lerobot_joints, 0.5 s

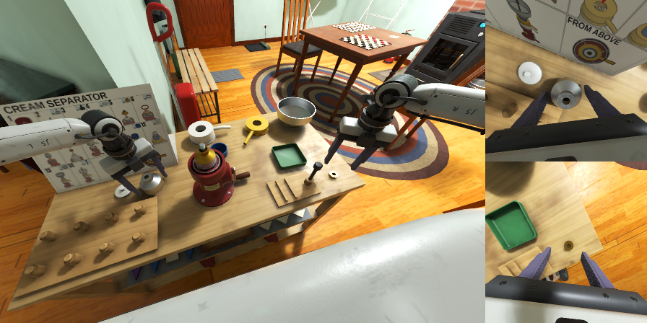R joints 97 82 -106 107 -92 81 -122, 388 -442 74, 0 0 -100, -55 -83 0, 77. L joints 92 36 -112 83 -86 69 -100, 521 218 16, 0 0 -100, 56 -83 0, 92. Torso joints 268. Base. Head -15 52. Camera 143 -20 520, 60 -16 -78, -26 -96 0
{"right_j1.pos": 96.5, "right_j2.pos": 82.3, "right_j3.pos": -106.2, "right_j4.pos": 106.6, "right_j5.pos": -91.7, "right_j6.pos": 80.5, "right_j7.pos": -122.1, "right_grip.pos": 60, "left_j1.pos": 91.6, "left_j2.pos": 35.7, "left_j3.pos": -112.4, "left_j4.pos": 83.0, "left_j5.pos": -86.0, "left_j6.pos": 68.8, "left_j7.pos": -99.9, "left_grip.pos": 72, "t1.pos": 267.7, "forward.pos": 0.0, "left.pos": 0.0, "turn_left.pos": 0.0, "pan.pos": -15.3, "tilt.pos": 51.6}

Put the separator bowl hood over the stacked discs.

{"right_j1.pos": 92.7, "right_j2.pos": 82.2, "right_j3.pos": -107.8, "right_j4.pos": 104.8, "right_j5.pos": -93.7, "right_j6.pos": 75.1, "right_j7.pos": -122.4, "right_grip.pos": 60, "left_j1.pos": 91.6, "left_j2.pos": 35.7, "left_j3.pos": -112.4, "left_j4.pos": 83.0, "left_j5.pos": -86.0, "left_j6.pos": 68.8, "left_j7.pos": -99.9, "left_grip.pos": 52, "t1.pos": 267.8, "forward.pos": 0.0, "left.pos": 0.0, "turn_left.pos": 0.0, "pan.pos": -15.3, "tilt.pos": 51.6}
